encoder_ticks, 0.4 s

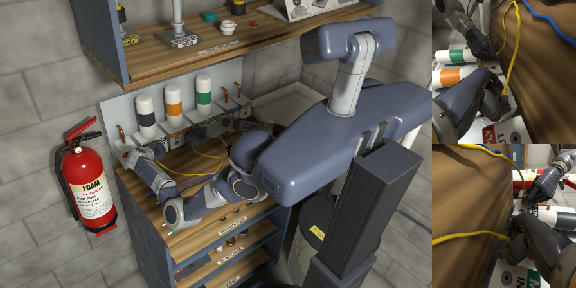R joints -1 45 -38 40 66 -31 -109, 689 33 46, 73 3 -68, -4 100 0, 2, tips 18 33 107, 19 56 108, 6 45 62, -10 43 56, -22 42 51. L joints 32 44 -39 49 78 -55 -130, 681 219 72, 73 -1 -69, 2 100 0, 3, tips 18 -34 106, 18 -57 108, 6 -46 62, -10 -44 56, -22 -42 51. Torso joints 717. Base. Camera -330 622 1040, 62 -45 -65, -58 -82 1
2039,2563,1610,2506,2803,1697,804,2,18,33,107,19,56,108,6,45,62,-10,43,56,-22,42,51,2413,2546,1600,2604,2936,1421,568,3,18,-34,106,18,-57,108,6,-46,62,-10,-44,56,-22,-42,51,717,0,0,2048

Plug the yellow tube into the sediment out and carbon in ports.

2062,2559,1569,2546,2782,1695,858,0,19,40,103,20,49,104,6,45,62,-10,43,56,-22,42,51,2411,2549,1601,2600,2938,1422,566,0,17,-46,99,21,-44,100,6,-46,63,-10,-44,56,-21,-42,51,717,0,0,2048
